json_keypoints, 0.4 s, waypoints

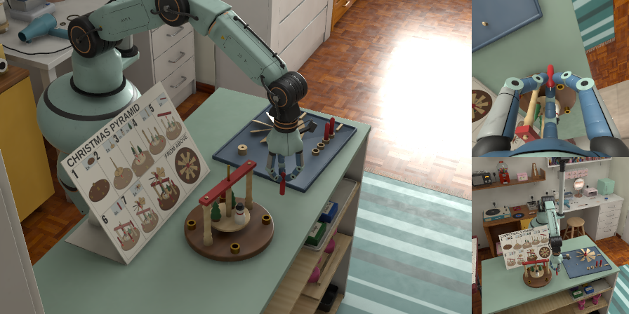R 625 -110 120, 0 0 -100, 55 -84 0, 9, tips 0 -12 146, 11 6 146, -11 6 146. Base. Camera 1097 -1313 1114, -36 72 -59, 89 45 0
{"arm": {"points": [625.0, -110.8, 239.5, 617.4, -98.2, 119.6, 633.2, -122.3, 119.5], "thumb": [0.0, -12.1, 146.0], "index": [10.8, 6.3, 145.7], "middle": [-10.9, 6.5, 145.7]}, "base": [0.0, 0.0, 0.000]}

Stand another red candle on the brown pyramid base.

{"arm": {"points": [620.0, -184.2, 233.5, 615.2, -175.9, 113.5, 625.3, -193.2, 113.6], "thumb": [0.0, -2.2, 141.0], "index": [-2.2, 0.3, 138.7], "middle": [0.1, 0.3, 139.5]}, "base": [0.0, -0.2, 0.000]}
